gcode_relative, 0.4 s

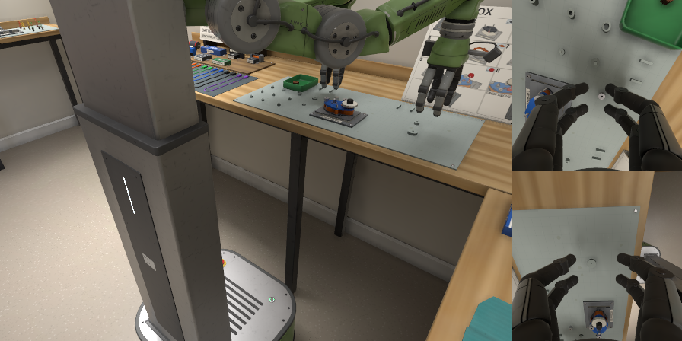R 411 -398 950, 0 0 -100, -100 2 0, 59, tips 18 -38 147, 18 38 146, -18 38 146, -18 -38 147. L 507 -83 914, -1 0 -100, 96 27 -1, 23, tips 18 19 146, 18 -20 147, -18 -21 146, -18 20 147. Base. Camera -403 -536 1246, 63 54 -55, 64 -77 -2

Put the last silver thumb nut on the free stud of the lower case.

T2 G91 G1 X4.1 Y-0.6 Z-19.4 A0.2 B-0.4 C13.3 S22.3
T2 M100 (index) 0.0 1.3 0.2
T2 M100 (middle) 0.0 2.4 0.1
T2 M100 (ring) 0.0 -1.3 0.0
